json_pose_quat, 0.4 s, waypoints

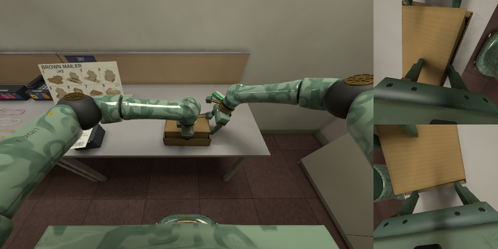R 552 -126 834, 1 36 -93, 100 -1 0, 90. L 505 -4 854, 32 0 -95, -95 1 -32, 60. Base. Head 0 52. Camera 147 0 1345, 62 0 -78, 0 -100 0
{"right": {"position": [0.552, -0.126, 0.834], "rotation": [0.126, -0.700, -0.690, -0.130], "gripper": 0.090}, "left": {"position": [0.505, -0.004, 0.854], "rotation": [0.116, -0.694, 0.701, -0.115], "gripper": 0.060}, "base": [0.000, 0.000, 0.000], "head": [-0.001, 0.901]}

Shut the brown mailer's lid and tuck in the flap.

{"right": {"position": [0.551, -0.126, 0.822], "rotation": [0.121, -0.700, -0.692, -0.127]}, "left": {"position": [0.505, -0.004, 0.850], "rotation": [0.100, -0.697, 0.704, -0.099]}}
